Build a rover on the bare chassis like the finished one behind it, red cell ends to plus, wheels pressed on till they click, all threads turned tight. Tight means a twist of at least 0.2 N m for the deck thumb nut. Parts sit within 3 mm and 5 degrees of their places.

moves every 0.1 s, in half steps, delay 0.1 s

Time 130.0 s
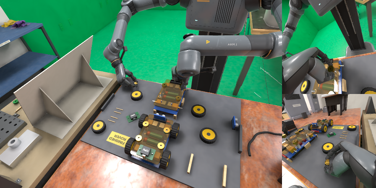C544 R472643418564576493473514405008t515529623i525562625m506544566r487542558e473570523 L532626387501600505508504400009t516473623i525439625m506455563r486458556e617570363

R512490498503500552500t504512497m500501498r500501499
R510496500502498547500
R509498498499498544500
R512498498502498550500e517554527
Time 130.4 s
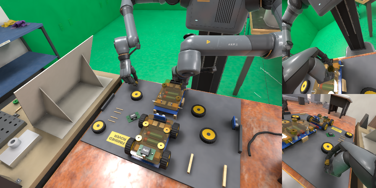C544 R473642418531595496471505405008t516529623i525562625m506545563r486543556e473559525 L532626387501600505508504400009t516473623i525439625m506455563r486458556e617570363

R512498498503500562500e527596530
R507498499502502570500e531606519
R507498499503502577500
R510500500504500584500
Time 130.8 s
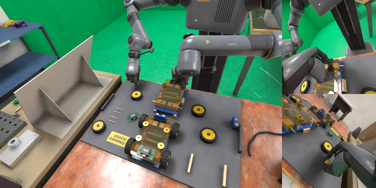C544 R475642418489599498472495404008t517529623i525562625m506545563r486543556e478574530 L532626387501600505508504400009t516473623i525439625m506455563r486458556e617570363

R512502498505500586500
R513506497506500577500
R509514498502500547500
R503520500
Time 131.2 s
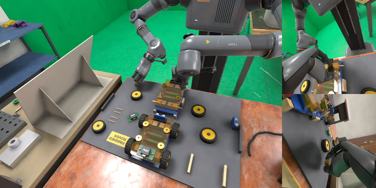C544 R475642418435576501479483404008t517529623i525562625m506545563r486543556e484594525 L532626387501600505508504400009t516473623i525439625m506455563r486458556e617570363

R500518500
R500512500
R500506500
hold
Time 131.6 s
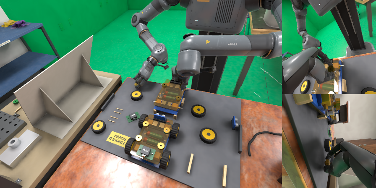C544 R476645418429571500481481404008t517529623i525562625m506545563r486543556e486597524 L532626387501600504508504400009t516473623i525439625m506455563r486458556e617570363

hold
R500498500501500502500t502512497i499488496
R500500500t501506499i499494499
R500502500t500499500i500501500
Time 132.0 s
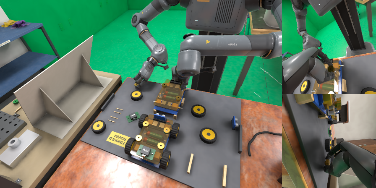C544 R476645418429570501481482404008t516529623i525563625m506545563r486543556e486597524 L532626387501600505508504400009t516473623i525439625m506455563r486458556e617570363

hold
Rt500498500i500501500
Rt500498500i500502500
R500498500t500496500i500503500
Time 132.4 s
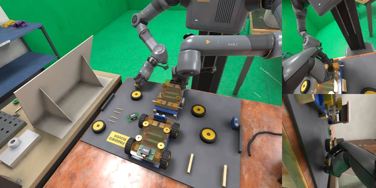C544 R476646418429570501481482404011t516528624i525565625m506545563r486543556e486597524 L532626387501600505508504400009t516473623i525439625m506455563r486458556e617570363

R500484500t501490500i501509500m500499505r500498504
R499468498t501487500i501511500m500498507r500497506
R492448491501498494500t501491500m500499509r500498508e479472496
R480434475500496487500t500496500
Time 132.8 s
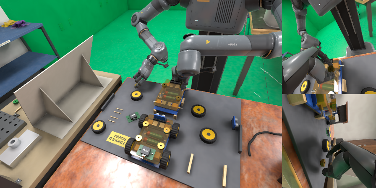C544 R475641418430571501481482404025t517518624i526574625m506543568r487540561e485596524 L532626387501600505508504400009t516473623i525439625m506455563r486458556e617570363

R460436447500490472500m500501505r500500504
R444446427503484456500r500500503
R440450425504480448500e456432464
R443450433505480445500e457426463
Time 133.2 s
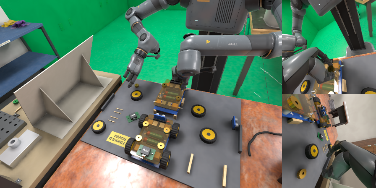C544 R466629405449586497485488402029t517515624i526577625m506544574r487540566e478587519 L532626387501600504508504400009t516473623i525439625m506455563r486458556e617570363

R464452468503480443500
R491458515506480441500e485420517
R514476550509480441500e500440536
R532510572512480442500e508460539
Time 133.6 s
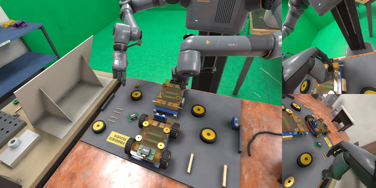C544 R462620402489599497496496400029t517515624i526577625m506544575r487540567e471570516 L532626387501600505508504400009t516473623i525439625m506455563r486458556e617570363

R537544575512480444500e512488534
R529568559511484453500e508518514
R519572536509488467500
R509558518507494484500
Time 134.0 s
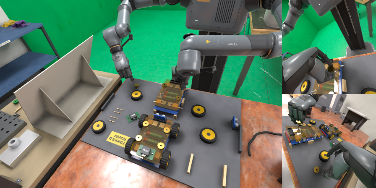C544 R469629415525597504509502400029t517515624i526577625m506544575r487540567e473567523 L532626387501600505508504400009t516473623i525439625m506455563r486458556e617570363

R503534507
R503516503
hold
hold
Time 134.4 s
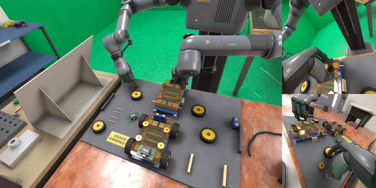C544 R470635417528596507511504401029t517515624i526577625m506544575r487540567e473572522 L532626387501600505508504400009t516473623i525439625m506455563r486458556e617570363

R504510502t500502500i500498500
R508524501t500505500i499494500
R513538500t500505500
R513544500499500498500t500505500i499494500
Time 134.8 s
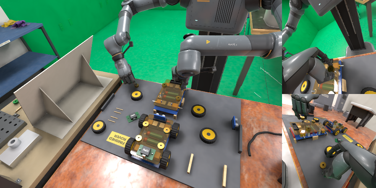C544 R472639417528596507511504401024t517518624i526573625m506544575r487540567e474573522 L532626387501600505508504400009t516473623i525439625m506455563r486458556e617570363

R507536502t500504500i499494500
R504524502t500504500i499494500
R500512500t500504500i499494500
R500504500t500504500i499494500
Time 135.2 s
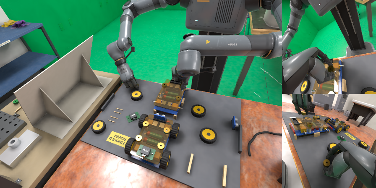C544 R473646417529595507511504401016t517523624i525566625m506544575r487540567e474577521 L532626387501600505508504400009t516473623i525439625m506455563r486458556e617570363

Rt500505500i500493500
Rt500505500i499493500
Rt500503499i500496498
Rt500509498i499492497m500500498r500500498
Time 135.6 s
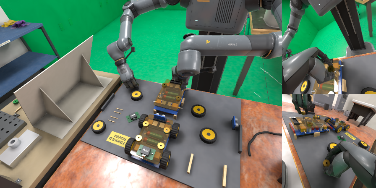C544 R473646417529595507511504401012t517525624i525562626m506544575r487540567e475577521 L532626387501600505508504400009t516473623i525439625m506455563r486458556e617570363

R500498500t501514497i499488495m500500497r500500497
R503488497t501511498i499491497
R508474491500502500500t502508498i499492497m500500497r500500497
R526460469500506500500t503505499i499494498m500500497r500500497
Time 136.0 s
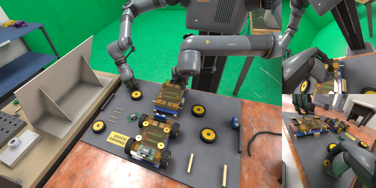C544 R473644417529595507510504401010t515526624i525561625m506544572r487540564e474577521 L532626387501600505508504400009t516473623i525439625m506455563r486458556e617570363

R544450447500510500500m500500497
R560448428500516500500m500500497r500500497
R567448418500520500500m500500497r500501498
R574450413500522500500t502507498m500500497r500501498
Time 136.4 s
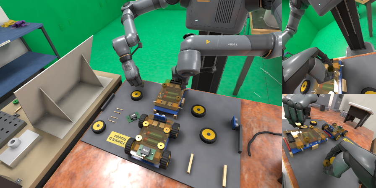C544 R484634404530595504501504400011t516526624i525561625m506544568r487540561e473577516 L532626387501600504508504400009t516473623i525439625m506455563r486458556e617570363

R574454413500522500500t502508498i500493498m500500497r500501498
R569466419498518501500t502509498i499491497r500501498
R559482430498514501500t502510498i499490497m500501498r500501498
R541498452t502511498i499489496
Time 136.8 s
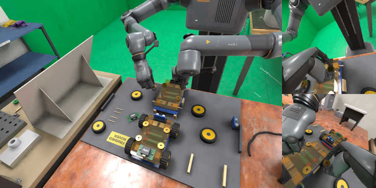C544 R499626386530596500487504401010t516526623i525561625m506544565r487542558e472585501 L532626387501600504508504400009t516473623i525439625m506455563r486458556e617570363

R523510474t502510498i499490497r500501499
R509510492t502508498i499491497m500500499r500501499
Rt502505499i499495498
Rm500500501r500500501
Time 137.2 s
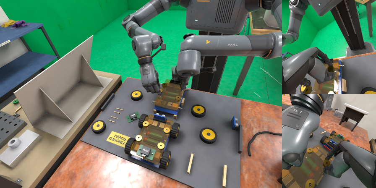C544 R503627381529596500485504401010t516526623i525560625m506545564r486543557e474589493 L532626387501600505508504400009t516473623i525439625m506455563r486458556e617570363

R500500500
hold
R499502498499502498500 L501506502
R499504498 L501512502500502500500
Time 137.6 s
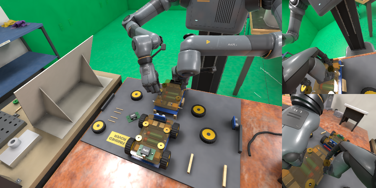C544 R503627381530596499485504401011t517526623i525561625m506545565r486543558e474589493 L532626387501600505508504400009t516473623i525439625m506455563r486458556e617570363

R499508498500502500500 L501514502
R500510500 L500512500
R500512500m500499501r500499501 L500512500
R500512500 L501508502
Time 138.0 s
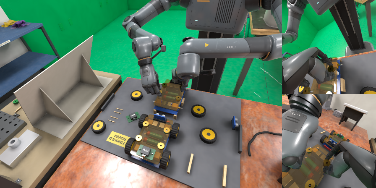C544 R503629380530595499484504401011t517526623i525561625m506545565r486543558e474590493 L532629387502600505507505400009t516473623i525439625m506455563r486458556e616571364

R500510500 L501504502
R500508500
hold
L500500500
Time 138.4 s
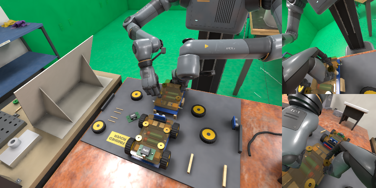C544 R503631381530595499484504401010t517526623i525561624m506544566r487542559e475591494 L532630387501600505507504400009t516473623i525440625m506455563r486458556e616572364

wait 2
Rt501503499i500497499 Lt501493499i500506498
Rt501500500i500499500 L500498500t500499500i500501500
R500498500t500499500i500501500 Lt500501500i500499500
R503498500t500498500i500502500 L497500500t500501500i500499500
R518500503t500498500i500502500 L484500503t500502500i500498500
R530502509 L470500501t500503500i500498500
R519502523t500501500i500501500 L472500484t500502500i500498500
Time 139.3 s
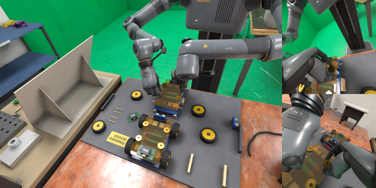C544 R504631381530595499484504401014t517523623i525563625m506544566r487542559e475591493 L531630388501600505507505400012t516475624i525437625m506455563r486458556e615572364

R503500533t500502500i500503500m500500504r500499504 L486500470t501500500i500496500m500501504r500501504
R489500519i500504500m500500506r500499505 L508500481t500498500m500502507r500502506
R479500496 L523500500m500501507r500502506
R470500491i500497499m500500503 L531502503497500500500t500499500i500500499r500501504e528492490
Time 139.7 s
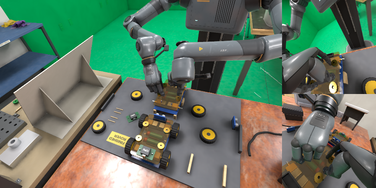C544 R507631385530595499484504401016t517524623i526570626m506544569r487541562e475591498 L528630384501600505507505400015t516476624i525432626m506456567r487459559e612572365

R466500496i500495499r500500501 L530502496i500503499
R467502506i499493499 L527500486i499506499m500500501
R472502507i499491498 L526500487i499508498
R487502477i499490498 L521500519i499510498
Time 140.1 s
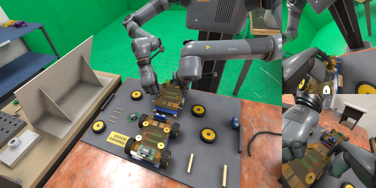C544 R501631384530595499484504401017t517525623i526573626m506544572r487541564e474590498 L533630384501600504507504400017t516475624i526426626m506456571r487460563e617571363

R501500448i499491498 L514500550i499510498
R513498462i500498500m500500501 L497502538i500503500m500500501r500500501
R519500495i500503501m500500502r500500502 L482500507i500498501m500500502r500500502
R525500508t502502500 L473498501
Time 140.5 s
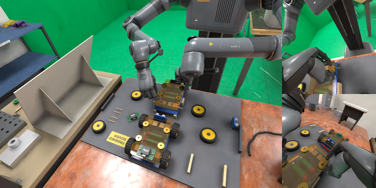C544 R500631378530595499484504401013t515524623i525563624m506544572r487541564e475591491 L536630389501600503507503400013t517476624i525437624m506456571r487460564e620572363

R531500506i500503501 L469500507t498498500
R533500496t505503500 L473500514t498495499i500499500
R528500493t505505500i500501500 L477500513t498492499i500499500
R516500523t505507500 L481500482t499491498e478496505
